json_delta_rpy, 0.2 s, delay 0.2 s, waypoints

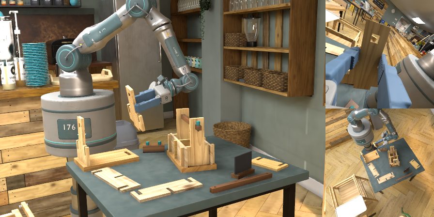R 315 267 219, 25 -94 -23, -90 -31 29, 49. Base. Camera 1812 314 481, -98 5 -19, 6 100 -3

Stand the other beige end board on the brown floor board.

{"arm": {"position": {"x": 2.2, "y": -15.4, "z": -12.4}, "rotation": {"roll": -3.7, "pitch": -9.6, "yaw": 0.5}, "grip": 0.42}, "base": {"forward": 0.4, "left": -0.4, "turn_left": 0.0}}
